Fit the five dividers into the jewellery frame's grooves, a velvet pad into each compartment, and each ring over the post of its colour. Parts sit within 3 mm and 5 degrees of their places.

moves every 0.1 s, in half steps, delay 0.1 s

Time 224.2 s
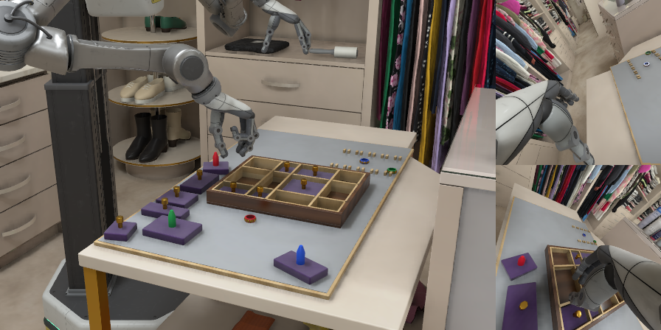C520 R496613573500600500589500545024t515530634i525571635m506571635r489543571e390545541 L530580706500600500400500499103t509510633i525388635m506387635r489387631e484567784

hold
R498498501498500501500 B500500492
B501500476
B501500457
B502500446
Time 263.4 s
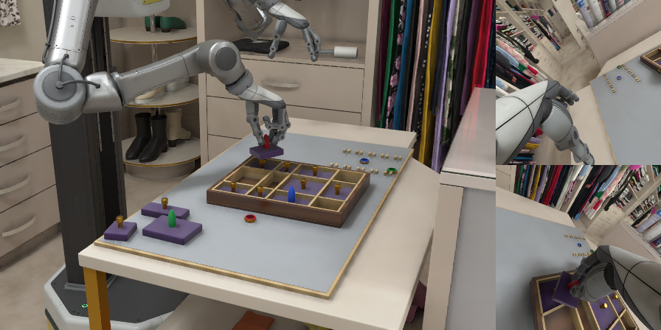C520 R518612592504600501592496540010t517541635i525565634m506570635r489543572e411575554 L534580681500600500402500519103t509510633i525388635m506387635r489387631e505567766

R621498453499446491500e633434449
R621500456499450491500e635442473
R616500457499454491500e633454497
R601504463499464491500e615468514
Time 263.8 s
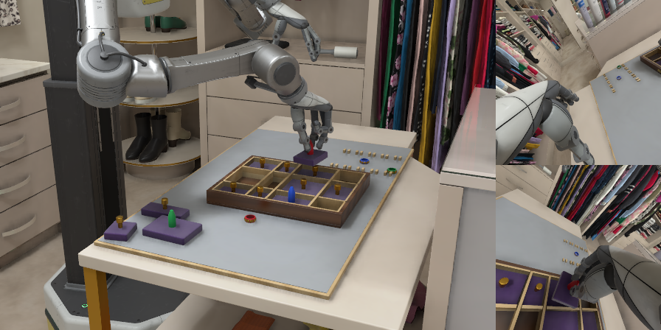C520 R543613582509600503569492572010t517541635i525565634m506569635r489543572e438561543 L534580681500600500402500519103t509510633i525388635m506387635r489387631e505567766

R579506473498476494500
R547510484498486497500
R521514492
R506512498499498498500
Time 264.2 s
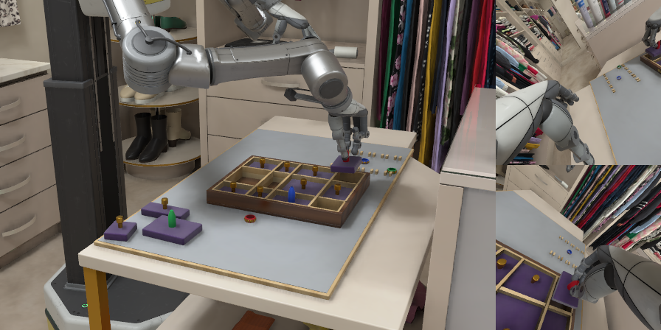C520 R561615576512599504553490584010t517541635i525565634m506569635r489543572e457556546 L534580681500600500402500519103t509510633i525388635m506387635r489387631e505567766

R501506502
hold
R498500501
R498498501
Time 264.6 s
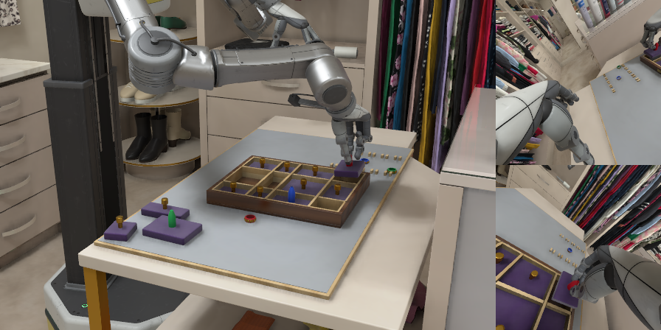C520 R562617576512599504552490585010t517541635i525565634m506569635r489543572e459557547 L534580681500600500402500519103t509510633i525388635m506387635r489387631e505567766

hold
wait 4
R498496504
hold
hold
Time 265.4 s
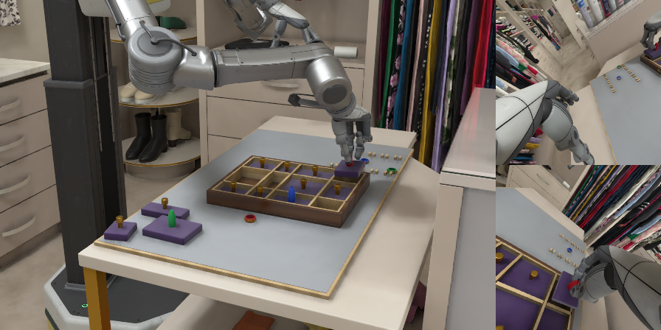C520 R562617576512599504552490585010t517541635i525565634m506569635r489543572e459557547 L534580681500600500402500519103t509510633i525388635m506387635r489387631e505567767

hold
R498500501
R498504501502498499500
R498506504
R498506504
R496506501
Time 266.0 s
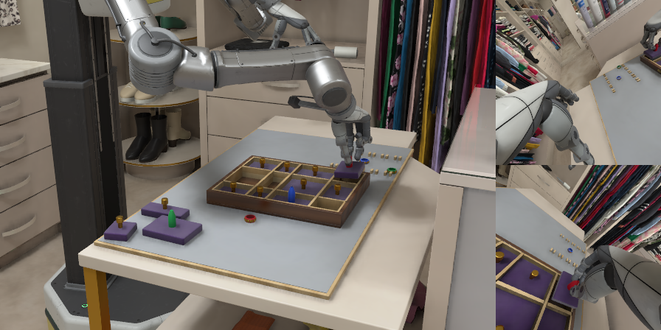C520 R562618576513599505551489585010t517541635i525565634m506569635r489543572e459557547 L534580681500600500402500519103t509510633i525388635m506387635r489387631e505567766

R492502499
R490500497
R497502500498500504500
R504506502495500511500
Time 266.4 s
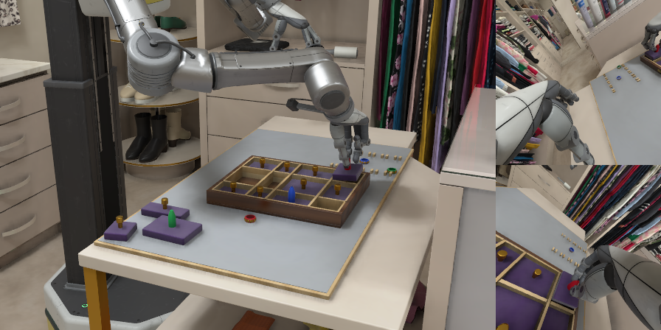C520 R561619576513599505551489585010t517541635i525565634m506569635r489543572e458558547 L534580681500600500402500519103t509510633i525388635m506387635r489387631e505567766

R506506505495500513500
R506506505496500512500
R505508504495500511500
R502508503497500510500
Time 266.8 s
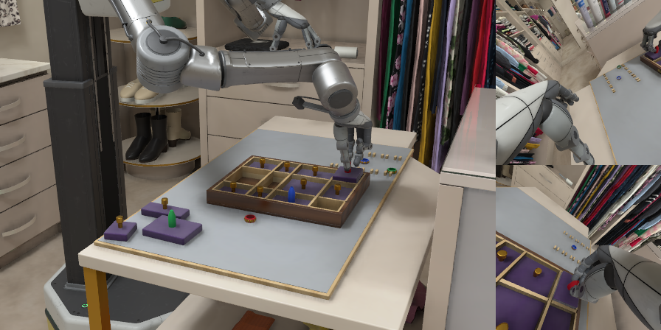C520 R562621576505600502552496586010t517541635i525565634m506569635r489543572e463557549 L534580681500600500402500519103t509510633i525388635m506387635r489387631e505567766

R502506503
R500508503498500501500
R498510501
R497510502
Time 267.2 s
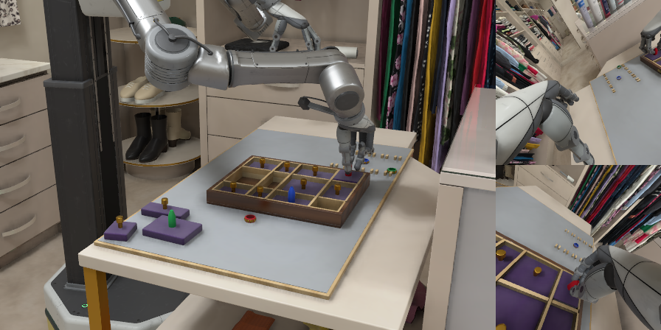C520 R562623576500600501552499586010t517541635i525565634m506569635r489543572e466556551 L534580681500600500402500519103t509510633i525388635m506387635r489387631e505567766

R498510501
R498508501
R498504501
hold
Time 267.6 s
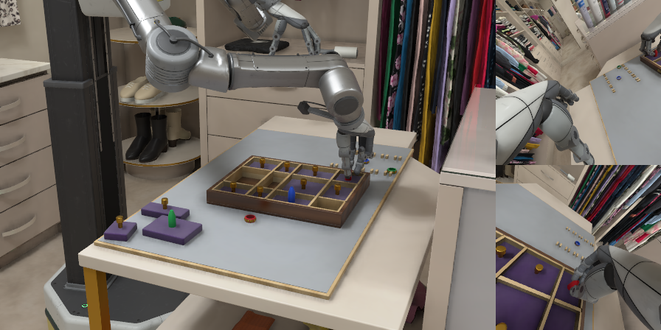C520 R562626576500600500552499586010t517541635i525565634m506569635r489543572e466557552 L534580681500600500402500519103t509510633i525388635m506387635r489387631e505567766

hold
Rt500501499i499492497
Rt500501500i499497499
Rt500501500i500501500
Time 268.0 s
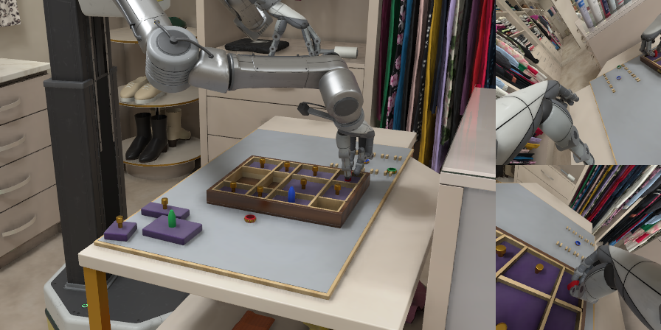C520 R562626576501600500552499586011t517540635i526565634m506569635r489543572e466557552 L534580681500600500402500519103t509510633i525388635m506387635r489387631e505567766

Rt500501500m500501500
Ri500502500m500502500
Rt500499499i500501500
Rt500498499i500503500m500503500
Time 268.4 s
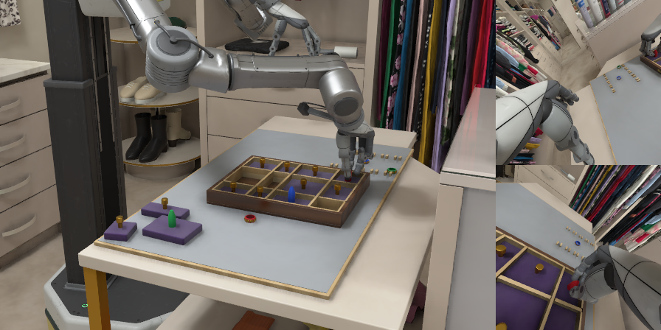C520 R562626576501600500552499586014t516539636i526567635m507570635r489543572e466557552 L534580681500600500402500519103t509510633i525388635m506387635r489387631e505567766

Rt499493499i500506500m500506500
Rt499491500i500506501m500504500
Rt499493500m500502500
Rt500497500i500501501m500498500
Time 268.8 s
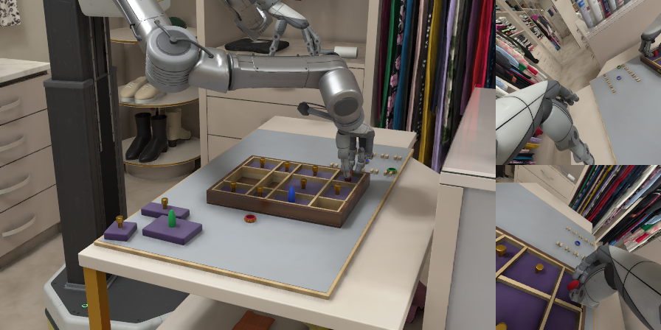C520 R562626576501600500552499586025t516533635i526572635m507576635r489543572e466557552 L534580681500600500402500519103t509510633i525388635m506387635r489387631e505567766

Ri500499500
Ri500498500m500497500
Ri500497500m500497500
Rm500497500
hold
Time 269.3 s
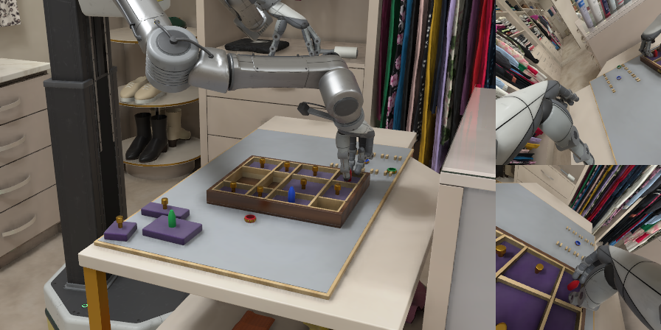C520 R562626576501600500552499586026t515530635i526572636m507573635r489543572e466557552 L534580681500600500402500519103t509510633i525388635m506387635r489387631e505567766

R498496501
R497478502
R497454502
R488444496500504500500
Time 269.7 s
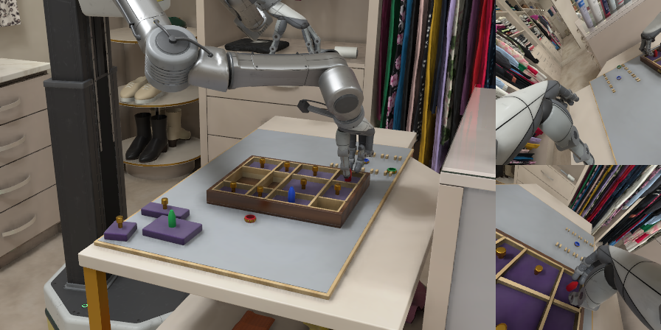C520 R562623576501600500552499586024t515530635i526571636m506571635r489543572e466557551 L534580681500600500402500519103t509510633i525388635m506387635r489387631e505567766

R473446490500508500500
R443456474501520502500
R413464461501534502500
R391478450500546500500
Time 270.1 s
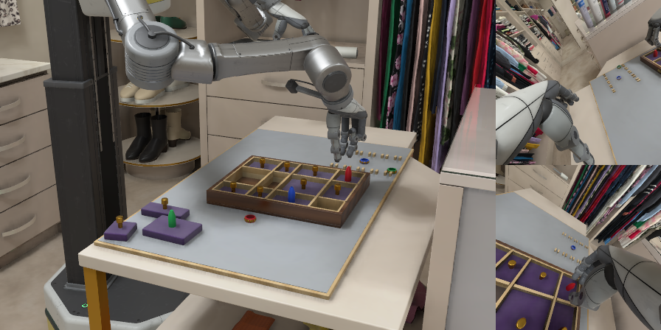C520 R554613572500600500560500580024t515530635i526571636m506571635r489543572e458554544 L534580681500600500402500519103t509510633i525388635m506387635r489387631e505567766

R380486445502554499500
R377492445502560499500
R377496445501564502500
R379500446501568502500e348516514
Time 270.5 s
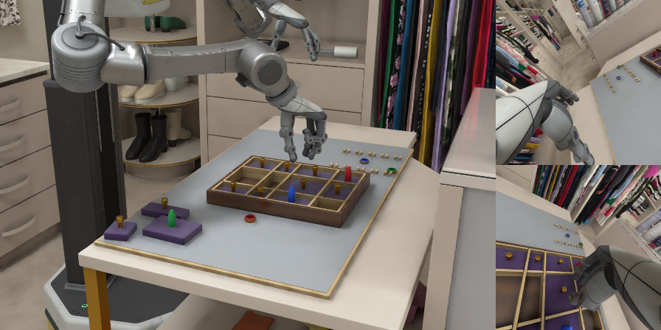C520 R530610561501600500587499550024t515530635i526571636m506571635r489543572e426553535 L534580681500600500402500519103t509510633i525388635m506387635r489387631e505567767

R380500445500572500500e352530537
R377502445500574500500e358538556
R376502443498576501500e369540571
R376504443500576503500e383540583
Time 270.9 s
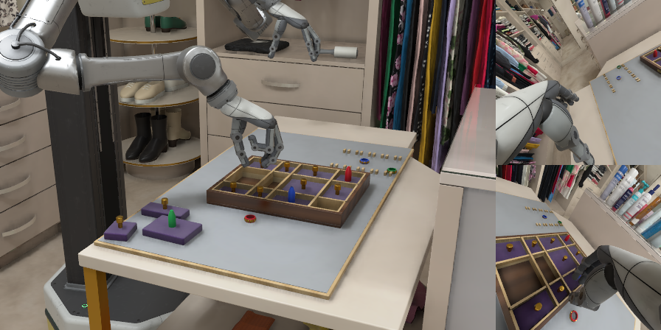C520 R505610549501600501600499501024t515530635i526570636m506571635r489543572e395557541 L534580681500600500402500519103t509510633i525388635m506387635r489387631e505567767

R378504442500576503500
R378506442498574501500
R376506443497572502500
R377508445498568504500
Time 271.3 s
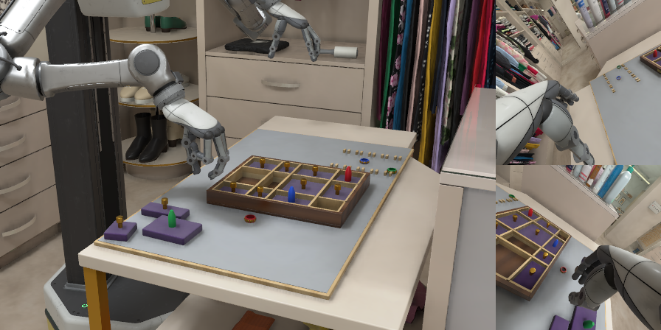C520 R480611537502600501587499450024t515530635i526570636m506571635r489543572e372565559 L534580681500600500402500519103t509510633i525388635m506387635r489387631e505567767

R377510445500564503500
R377512445500558503500
R381516447500554503500
R399522454498542504500
